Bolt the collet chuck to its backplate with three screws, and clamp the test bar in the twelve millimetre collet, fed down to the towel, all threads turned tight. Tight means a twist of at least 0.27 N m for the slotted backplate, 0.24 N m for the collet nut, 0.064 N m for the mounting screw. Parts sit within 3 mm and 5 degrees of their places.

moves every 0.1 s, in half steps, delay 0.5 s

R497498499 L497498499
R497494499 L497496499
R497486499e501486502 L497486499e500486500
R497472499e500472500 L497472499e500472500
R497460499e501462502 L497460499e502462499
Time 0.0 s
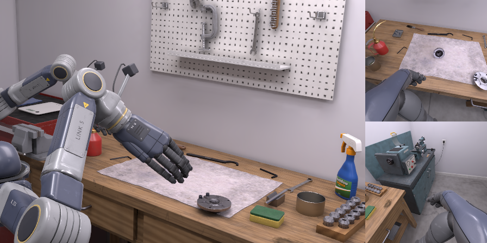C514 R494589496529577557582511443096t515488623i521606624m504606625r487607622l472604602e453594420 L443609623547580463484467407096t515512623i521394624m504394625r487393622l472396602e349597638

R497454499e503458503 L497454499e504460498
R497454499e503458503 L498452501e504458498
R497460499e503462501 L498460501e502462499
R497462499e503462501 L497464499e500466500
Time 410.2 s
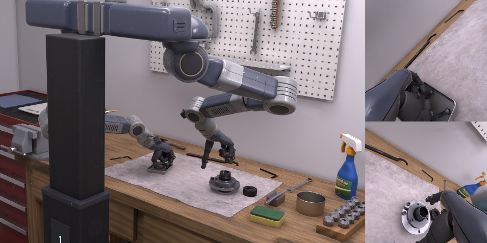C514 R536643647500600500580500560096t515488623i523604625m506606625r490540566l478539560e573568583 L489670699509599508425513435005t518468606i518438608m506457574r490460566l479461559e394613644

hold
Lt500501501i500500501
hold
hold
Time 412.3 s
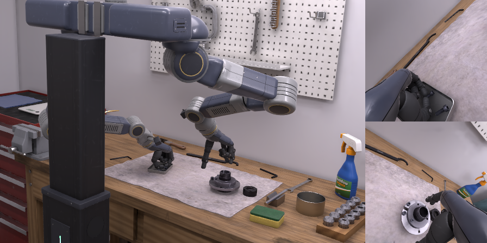C514 R536643647500600500580500560096t515488623i523604625m506606625r490540566l478539560e573568583 L489671699509599508425512435000t517463605i519447607m506457572r490460563l479461557e394613644

hold
hold
Lm500499499r499499499l500499499
L499500498
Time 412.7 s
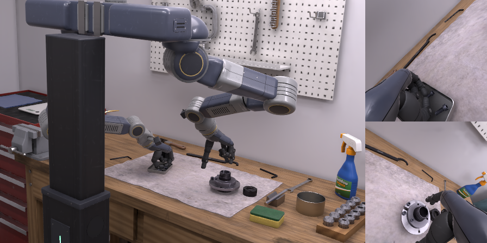C514 R537643647500600500580500560096t515488623i523604625m506606625r490540566l478539560e573568583 L489671699509599508425512435000t517463605i519447607m507456568r490460560l479460554e394613644

L499498498
hold
L497494499
L497488499
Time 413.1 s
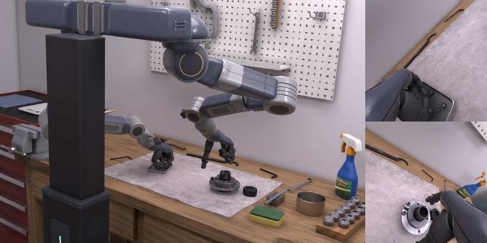C514 R536643647500600500580500560096t515488623i523604625m506606625r490540566l478539560e573568583 L489671699509599508425512435000t517463605i519447607m507456565r490459558l479459552e394613644

L499480498
L499474498t500497499i500503499r500499500
L499470498
L499468498
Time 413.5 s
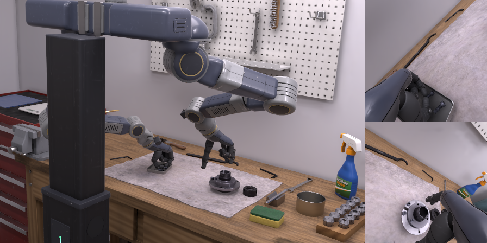C514 R537643647500600500580500560096t515488623i523604625m506606625r490540566l478539560e573568583 L489670699509599508425512435000t517463605i519447607m507455565r490458557l478459552e394613644

L498472496i501504498
L498480496t501496498
L499488498
hold
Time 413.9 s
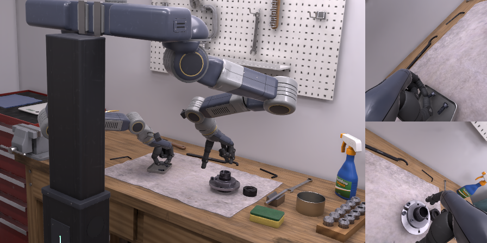C514 R537643647500600500580500560096t515488623i523604625m506606625r490540566l478539560e573568583 L489666699509599508425512435000t518463606i519447608m507455565r490458557l478459552e393613645

hold
hold
hold
hold
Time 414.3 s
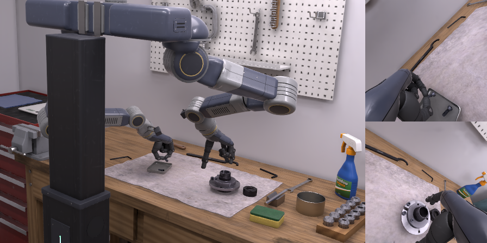C514 R537643647500600500580500560096t515488623i523604625m506606625r490540566l478539560e573568583 L489661698509599508425512435000t518463606i519447608m507455565r490457557l478459552e393612645

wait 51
R503496501502498504500t500511502i500494501m500494500 L504496494497498499500
R510490503501496508500t500517502i500488501m500488500 L514492488492494497500
R520484507502492514500t500515501m500488500 L528486480487488494500
R528480510505488522500t500511500i500495499m500488500 L541480473484484493500
R532476511503488524500t500510500i500493499m500488500 L546478469482484492500
R532476511503488524500t500513500i500491500m500488500e513456454 L546478469481484490500
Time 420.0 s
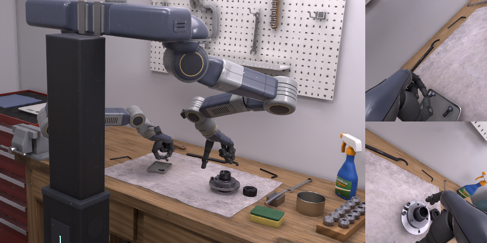C514 R537643647499600500580501560096t515488623i523604625m506606625r490540566l478539560e573568583 L489660698509599508425512435000t518463606i519447608m507455565r490457557l478459552e393612646

R529476512504488526500t500512500i500491500m500488500e510454461 L541480468480482493500e553512476
R527476513503488524500t500510500i500490500m500488500e507456469 L538484467480482493500e524502521
R527476513505488524500t500509500i500490500m500488500e505460474 L540482471481484490500
R530476516504488526500t500509500i500488500m500488500 L543478472481482490500
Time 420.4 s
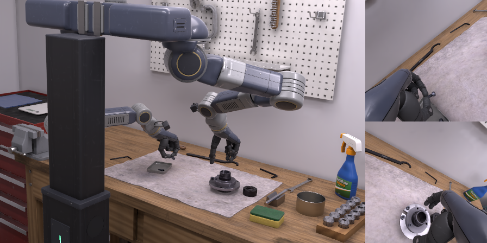C514 R541640650486599501575510566069t515507625i523592626m506590625r490540566l478539560e576563575 L497657694513599498432508427000t518463606i519447608m507455565r490457557l478459552e400616641

R535474518503486529500t500503500i500487500m500495500 L550474464477480490500
R538470519506484530500t500504500i500493500m500495500 L557474460476480488500
R539470517506484532500t500502499i500497499m500498499 L557474460476478488500
R536472515505484533500t501514497i500494498m500493498r500500499l500500499e495550493 L555474460474478489500
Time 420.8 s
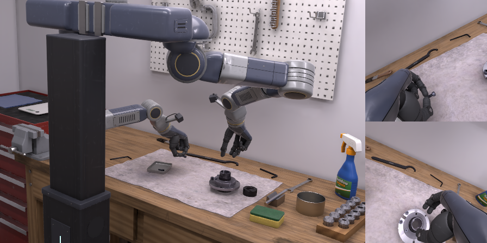C514 R548634653465594501564523574037t515522625i523577626m506572625r490540566l478539560e578551565 L508653686522596484443499418000t518463606i519447608m507455565r490457557l478459552e411618641

R533472517505484533500t500503499i500497499m500499499r500500501l501500500e494552511 L555474460474478489500
R532472520506484532500t501510497i499494498m500495498r500500499l501500498e493550525 L553476461474478489500
R530474520506484530500t499495501i500501501m500502501r500500501l501500500 L553476461473478487500
R526476515504486526500l500500501 L551476462476480488500t499496498i500503499
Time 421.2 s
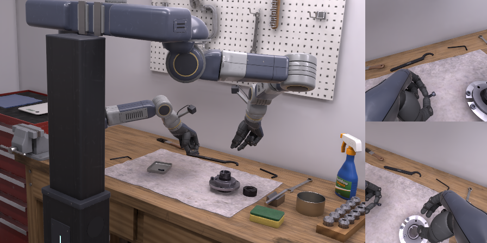C514 R555628657448585500551532580023t515527625i523566626m506565626r490540566l478539560e578548563 L519648678531591473455489411000t518463606i519447608m507455565r490457557l478459552e415616650

R520482511505488522500l500500501 L550476464478480489500
R507490506503492514500 L546476470481484490500
R494498500500496506500 L539476478486488493500e539482521
R484506498 L528478489492494497500e532482521
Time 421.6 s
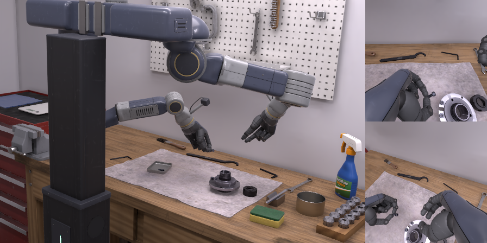C514 R563622661429570496533539586008t516537622i523560624m506560623r490540565l479539559e577558564 L533642669544582462469474409000t518463606i519447608m507455565r490457557l478459552e424613658

R478514498 L520482496497498499500
R473516498 L513486501
R475514497 L507492501
R481510497 L502496499
